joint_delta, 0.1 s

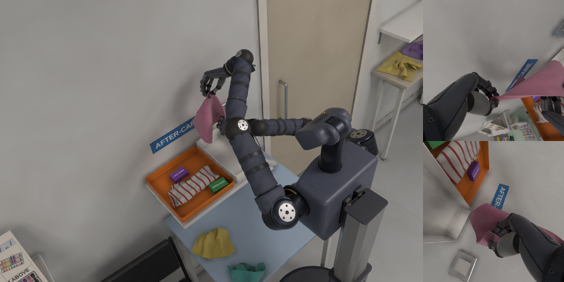R joints 65 8 -57 109 8 -89 -21, 598 25 539, 81 -39 -44, 44 90 0, 1, tips 15 40 123, 20 56 125, 4 57 125, -13 53 122, -27 54 109. L joints 126 -7 -100 43 69 -106 25, 623 72 731, -6 67 -74, -100 -8 0, 0, tips 14 -42 123, 21 -56 125, 4 -57 125, -12 -52 121, -28 -55 109. Torso joints 880. Base. Camera -460 776 1763, 60 -37 -71, -63 -77 -13

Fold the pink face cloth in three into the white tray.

R499501500492501508499499t500508497i500495498m500497499r500500500l500501500 L494493497482497508491501t502494498i499505498m500501500l500500500 B500500500
